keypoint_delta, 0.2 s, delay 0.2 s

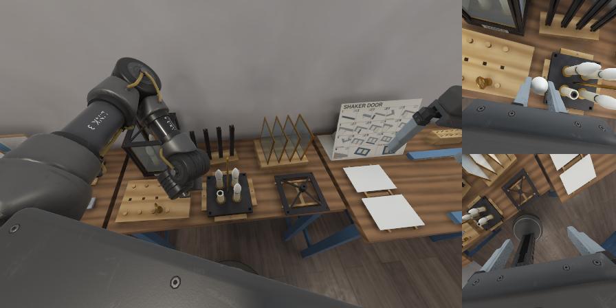R 392 264 214, 0 100 0, 97 0 -25, 110. L -157 605 316, -3 91 42, 100 0 8, 30. Base. Head 14 52. Camera 769, 0 79 62, 100 0 0

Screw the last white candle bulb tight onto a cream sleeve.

R500499499500501500500501500 L602497496493500501503499501 B500500500
